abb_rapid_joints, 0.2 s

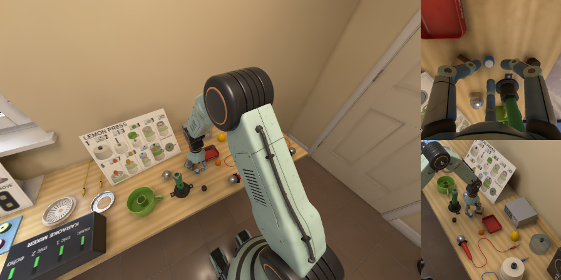R joints -4 30 107 -1 34 -143, 455 30 75, 0 0 -100, -84 54 0, 42, tips 0 -29 147, 25 15 147, -25 14 146. Torso joints 246. Base. Camera 44 172 734, 61 -33 -72, -47 -88 0
MoveAbsJ [-3.6,30.3,107.1,-1.1,33.5,-142.6], vmax, fine, tool0;
g_MoveTo 41.6;
Set_thumb [0.0,-28.8,146.7];
Set_index [24.9,14.6,147.0];
Set_middle [-25.0,14.4,146.4];
Set_torso [245.9];
Set_base [0.0,0.0,0.0];

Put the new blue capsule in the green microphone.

MoveAbsJ [-4.1,33.8,105.9,-1.2,31.2,-130.8], vmax, fine, tool0;
g_MoveTo 41.9;
Set_index [25.3,14.7,146.1];
Set_middle [-25.8,14.8,146.5];
Set_base [-0.1,0.0,0.0];
